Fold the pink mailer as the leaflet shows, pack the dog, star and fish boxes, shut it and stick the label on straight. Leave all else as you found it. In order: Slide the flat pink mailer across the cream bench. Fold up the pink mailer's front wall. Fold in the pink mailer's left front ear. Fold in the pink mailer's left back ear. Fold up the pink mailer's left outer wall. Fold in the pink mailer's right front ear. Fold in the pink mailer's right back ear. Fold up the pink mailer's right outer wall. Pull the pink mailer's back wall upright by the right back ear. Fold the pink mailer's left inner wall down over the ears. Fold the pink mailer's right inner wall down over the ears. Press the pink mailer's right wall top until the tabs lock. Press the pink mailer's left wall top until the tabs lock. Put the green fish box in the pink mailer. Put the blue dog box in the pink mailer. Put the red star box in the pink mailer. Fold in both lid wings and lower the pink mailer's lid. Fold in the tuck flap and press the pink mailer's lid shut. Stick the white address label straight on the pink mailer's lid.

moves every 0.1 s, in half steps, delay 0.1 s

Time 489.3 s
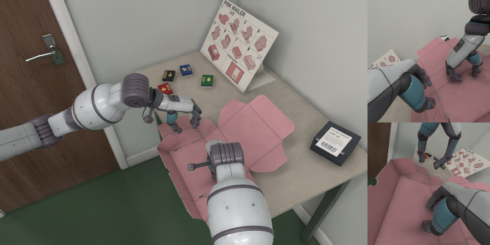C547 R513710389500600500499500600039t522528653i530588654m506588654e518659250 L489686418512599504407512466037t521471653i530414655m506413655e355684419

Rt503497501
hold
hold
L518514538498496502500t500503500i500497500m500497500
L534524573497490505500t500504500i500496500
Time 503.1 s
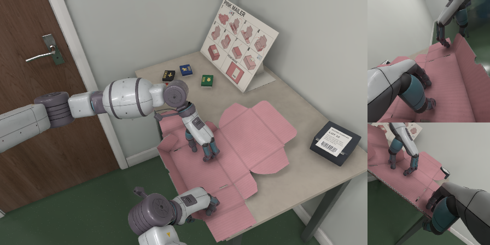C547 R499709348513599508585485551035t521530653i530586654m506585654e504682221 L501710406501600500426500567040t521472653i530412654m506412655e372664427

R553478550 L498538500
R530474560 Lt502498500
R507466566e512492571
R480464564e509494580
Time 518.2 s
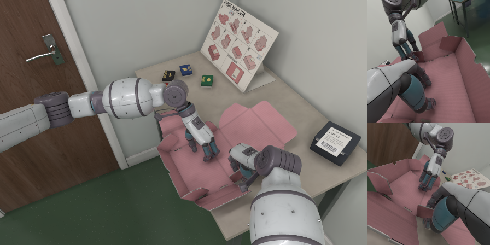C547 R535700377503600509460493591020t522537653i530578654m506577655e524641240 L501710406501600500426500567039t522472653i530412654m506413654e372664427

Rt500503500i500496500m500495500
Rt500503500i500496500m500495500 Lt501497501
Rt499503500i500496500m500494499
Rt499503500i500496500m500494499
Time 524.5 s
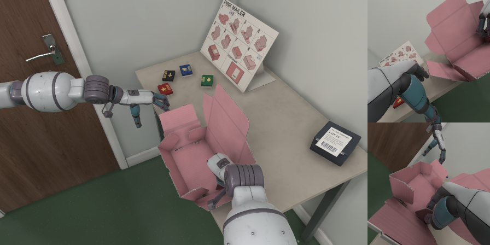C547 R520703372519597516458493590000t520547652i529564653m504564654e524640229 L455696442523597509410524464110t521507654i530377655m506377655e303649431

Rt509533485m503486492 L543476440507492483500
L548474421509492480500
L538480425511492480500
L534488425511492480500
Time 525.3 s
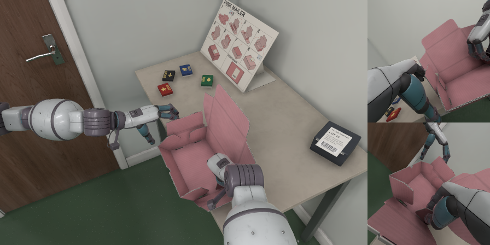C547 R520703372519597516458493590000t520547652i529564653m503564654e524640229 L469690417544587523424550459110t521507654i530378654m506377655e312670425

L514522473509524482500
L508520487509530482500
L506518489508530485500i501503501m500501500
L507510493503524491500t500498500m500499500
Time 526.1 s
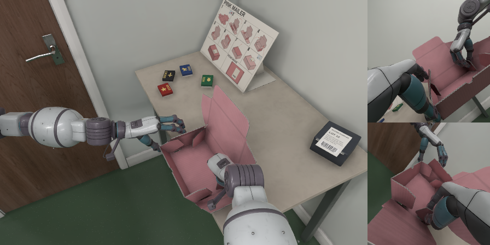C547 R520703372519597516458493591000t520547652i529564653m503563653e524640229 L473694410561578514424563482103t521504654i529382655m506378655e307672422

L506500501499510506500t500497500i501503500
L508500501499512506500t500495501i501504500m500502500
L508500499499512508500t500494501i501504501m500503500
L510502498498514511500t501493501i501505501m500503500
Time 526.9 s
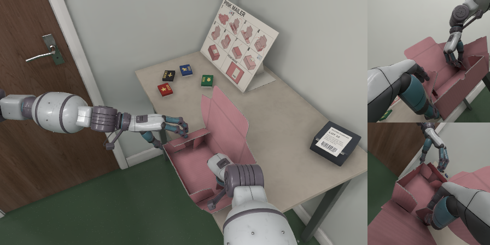C547 R520703372519597516458493591000t520547652i528564653m503563654e524640229 L476694409554584503416554495089t521496655i529388656m506383655e311658430

L510504500499516516500t501492500i501506500m500504500
L512504500499514518500t501492500i501507500m500504500e537440528
L510508498499514520500t501491500i500508500m500505500
L512506500502512522500t501490499i500509499m500505499
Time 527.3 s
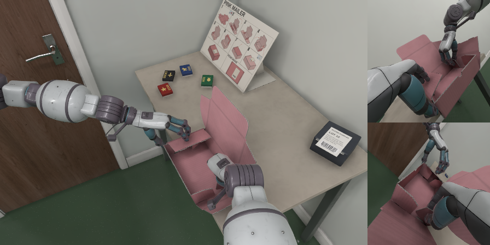C547 R520703372519597516458493591000t520547652i528564653m503562654e524640229 L477695409544590498410544504079t521489655i529392655m506388655e317646436

L510506498502512522500t501490499i500510499m500506499
L506508501501512518500t501492499m500505500
L501508504500514512500t502490499i501511499m500507500
L497508507502514510500t502488498i501513499m500508500
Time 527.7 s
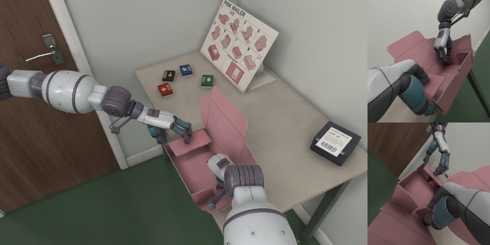C547 R520703372519597516458493591000t520547652i528564653m503562654e524640229 L478696409532595496406532513067t520483654i529398654m506394654e324638439

L495510507502514510500t501489498i500512499m500509499
L497512509502518510500t501497500i500505500m500506500
L498514512502524510500t500508501i500496501m500501501
R502508500 L501516516502530510500t500516501i500491501m500497501e527494504
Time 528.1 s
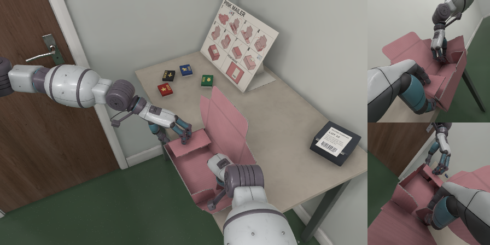C547 R520703372519597516458493590000t520547652i528564653m503563654e524640229 L477695411528596494407529525053t522474653i529403654m505398654e327634440

R500510498 L503518518502534510500t500507500i500498500m500504501e535504502
L509520515502536510500t500505500i500497500m500502501e543516501
R498512498 L514522512499538508500i500501500m500503502e551526500
R498512498 L516524512499538508500t500501500
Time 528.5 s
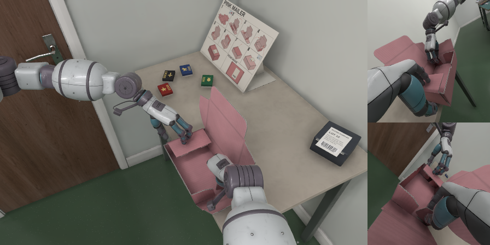C547 R520703372520597516458493590000t520547652i528564653m503563654e524640228 L478695413524597489416526547066t521485653i530398655m505399653e332634441

R498514498 L516524510502538510500t500498500i500502500m500500502
R496514499t507533485m504486492 L515528508504538510500t500496500i500501500
R496514499 L517530505504538512500t500489499i500506499m500500501
L517530503506536513500t501480498i500512499m500503502
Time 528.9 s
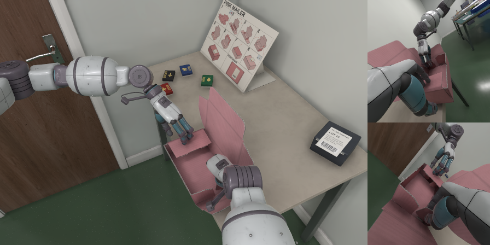C547 R520703371520597516458493590000t520547652i528564653m505563654e524640228 L480695415520597484431525568061t522483653i530399655m506404652e341639440

Rm501488493 L518530501509536515500t501479497i500514498m500504502e576500493
L518532501511536514500t500505501i500500501m500497504e580496493
L516534501511534514500i500495501m500493505e578494491
L509534503508522513500i500492501m500491505e551500492
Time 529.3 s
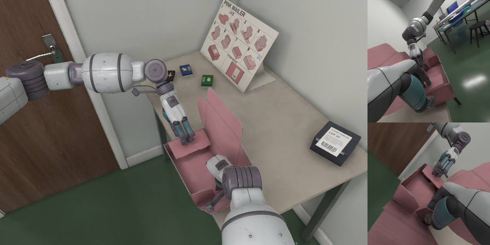C547 R520703371520597516458493591000t520547652i528564653m506563654e524640228 L483695415512598485451519585042t522470652i530408654m506409651e355639439

Li500495500m500491505
L498532502505500507500i500499500m500490506
Li500501500m500490506
Lm500492505
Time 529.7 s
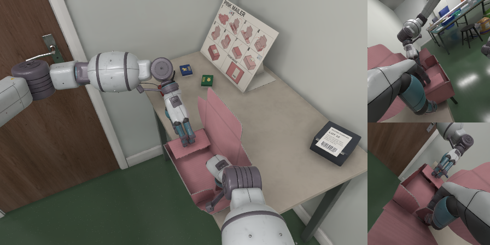C547 R520703371520597516458493591000t520547652i528564653m506563654e524640228 L484696415510598486456517588058t522480654i530402655m506403653e361638438

L500526502
L500508502m499497503
L498490502i500501500m499500502
L500486502m499503501
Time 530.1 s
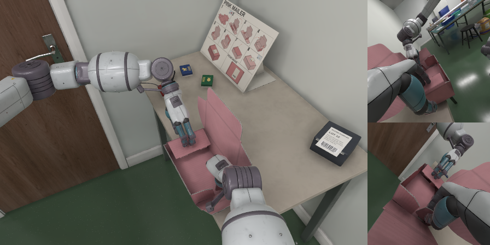C547 R520704371520597516458493591000t520547652i528564653m506563653e524640228 L484695415508599486456516588061t522481654i530403655m506397657e361638438

Lm500504500
Lm500505499
L500504502m500504498
Lm500504498
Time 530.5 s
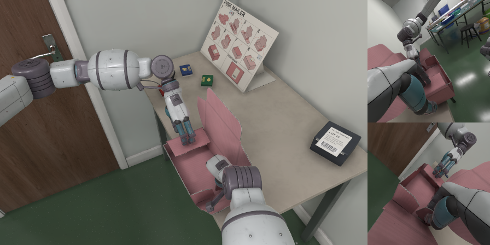C547 R520704371520597516458493591000t520547652i528564653m506563653e524640228 L484694415507599487455515588059t522481654i530403655m505400657e361637439

Rt508532485m501489494 L500506502m500504498
L503518495500504502500
L507532491502508502500m501503499
L508538489505506503500m501502499
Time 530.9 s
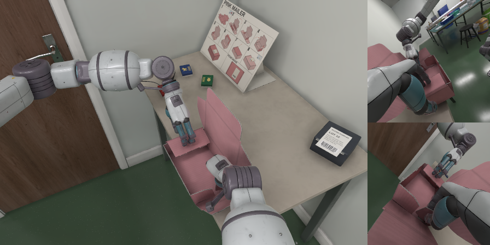C547 R520704371520597516458493591000t520547652i528565653m507563653e524640228 L484695415507599487457514589057t522481654i530403655m505404655e362637438

L506536489507502503500e514502498
L503526491
L500518498
hold
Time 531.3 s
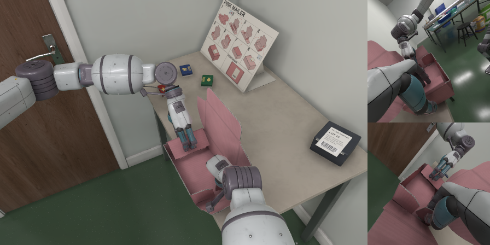C547 R520704371520597516458493591000t520547652i528564653m507563653e524640228 L485699413506599490458512590057t522481654i530403655m506404653e364638438

hold
Lm500500502
L500514502
L500518500505500505500
Rt508532486i501477488m500489495 L502522498507500507500t500499500i500501500m500500501
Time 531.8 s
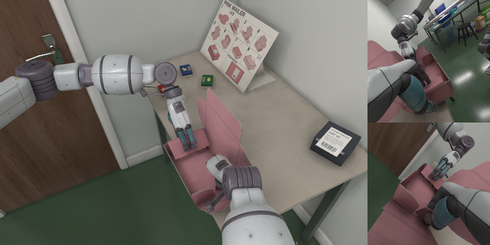C547 R520704371520597516458493591000t520547652i528565653m507563653e524640228 L485699413506599490458512590057t522481654i530403655m506403654e364639438

L502524498m500502501
L500526500
L498526502m500503501
L498530502505500505500t500498500m500500501
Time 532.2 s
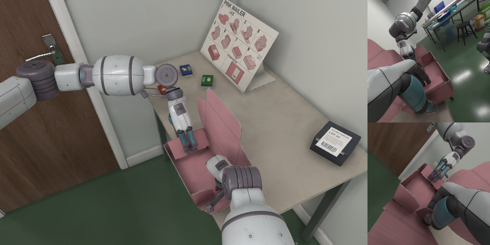C547 R520704371520597516458493591000t520547652i528564653m505563654e524640228 L486700412505600492458510590057t522480654i530404655m506402654e365639438

L499532504503500504500t500495499i500503499m500501500
L497532507t500494499i500504500m500502500
L495534509t500495499m500503500
L495536509503500504500i500505500
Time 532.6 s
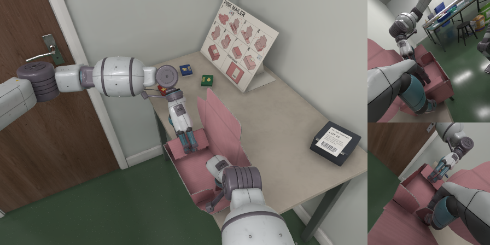C547 R520704371520597516458493590000t520547652i528564653m505563654e524640228 L486702412506599491458511590053t522476653i530403654m506400654e365640437

L495538509
L495542509
L496544511
L494546511
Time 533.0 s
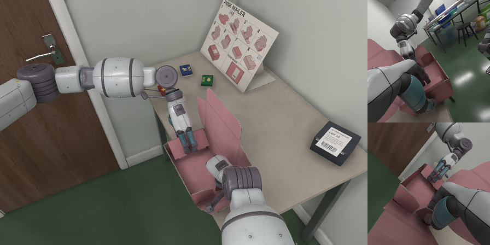C547 R520704371520597517458493590000t520547652i528564653m505563654e524640228 L486702412507599489459513590052t522474653i530403654m506400654e365641437

L494548513
L494550513510500509500
L494550513511500508500
L494552513514500510500
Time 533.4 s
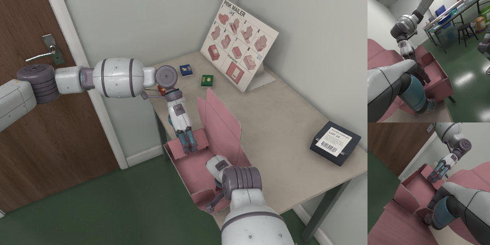C547 R520704371520597517458493590000t520547652i528564653m505563654e524640228 L485702412507599488459514590054t522474653i530401654m506399654e365641437

L492554513
L492554515514498510500
L492556515516498510500
hold
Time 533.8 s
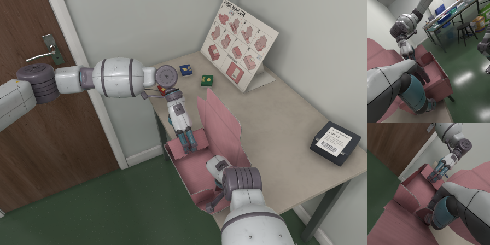C547 R520704371520597517458493590000t520547652i528564653m505564654e524640228 L485702413507599489459513590055t522474653i530400654m506397654e365641437

L492556515514500512500
hold
hold
L494556513514498510500
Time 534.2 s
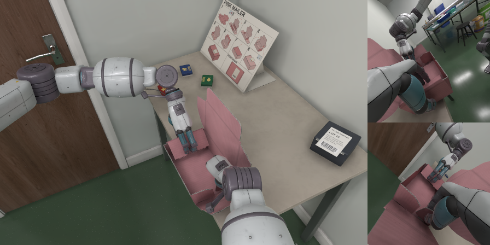C547 R520704371520597517458493590000t520547652i528564653m505564654e524640228 L485702413506599490459512590056t522474653i529399654m506396653e365641437

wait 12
Rt509532486i501476487
hold
hold
hold
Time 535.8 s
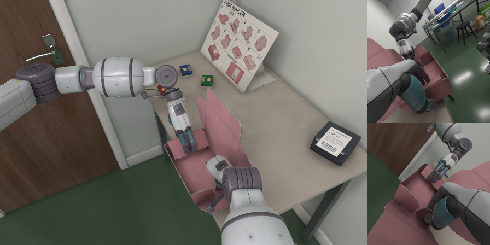C547 R520704371520597517458493590000t520547652i529564653m505563654e524640228 L485702413506599490459512590056t522474653i530399654m506396653e365641437

hold
hold
hold
hold
hold
hold
hold
hold
hold
hold
hold
hold
hold
hold
hold
hold
Rt510532486
hold
hold
hold
hold
hold
hold
hold
hold
hold
hold
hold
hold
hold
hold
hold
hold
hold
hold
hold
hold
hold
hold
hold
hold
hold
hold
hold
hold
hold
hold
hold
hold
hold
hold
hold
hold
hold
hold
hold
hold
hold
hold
Rt511532486i500475487
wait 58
L485540509510496511500e492490503
L479524506508490509500t500502501i500508501m500507501
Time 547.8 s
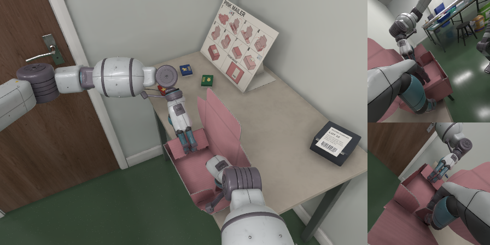C547 R519704371520597517458493590000t521547652i529564653m505563654e524640228 L485702413506599490459512590056t522474653i529399654m506396653e365641437

L474522502505478507500t500507501i501503501m501505501
L473524498505466505500t500509500i501501500m501505500
L473524498505460503500t500511500i501497500m501502500
L475522498504460501500t500506500i501500500m501507499e439484510
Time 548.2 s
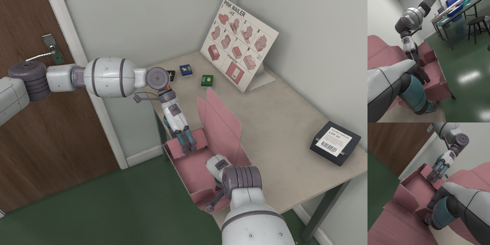C547 R519703371520597517458493590000t521547652i529564653m505563654e524640228 L482702412507599491442512581066t522481653i529398654m505392655e357639439

L477520496504460501500t500506500i501498500m501507499
L479520495505460503500t500504500i501498500m501510499
L481518493505460503500t500507500i501494500m500509500
L483516493503460504500t500504500i501496500m500513500
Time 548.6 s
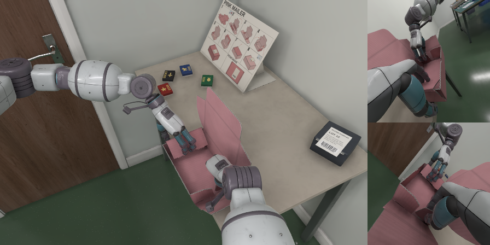C547 R519703371520597517458493590000t521547652i529564653m505564654e524640228 L478703411511599494422512562079t522488653i530394654m507384654e344636441

L483516493502460502500t500506500i500494500m499513500
Rt511531486i500475486 L485514492502460502500i500497500m499515499
L486514490502458502500i499499500m499517499
L488512488502458502500t500499500i499503500m499505500
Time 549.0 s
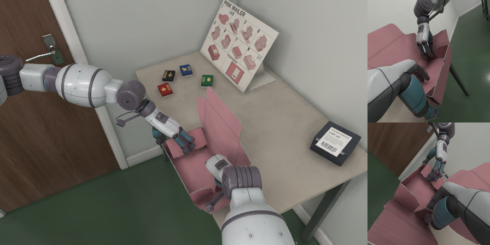C547 R519703372520597517458493590000t521547652i529563653m505564654e524640228 L476703408514599499409513539089t522494653i530388654m507382654e336633441

L492512489502464500500t500493500i499505500m499504500e486502498
L499512492500470498500m498504500e491510497
L503510495499474496500m498505500
L505510495499478496500t500495500i500503500m498507500
